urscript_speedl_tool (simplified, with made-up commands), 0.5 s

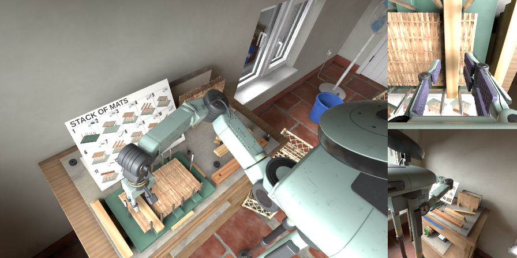R -99 778 335, 0 100 0, -74 0 -67, 42. Base. Camera 891, 8 76 65, 99 -11 0

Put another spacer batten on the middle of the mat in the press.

speedl(in_tool([-0.022, -0.082, -0.114, 0.01, 0.01, 0.07]), a=5)
rq_move(149)
set_base([0.000, 0.000, 0.000])
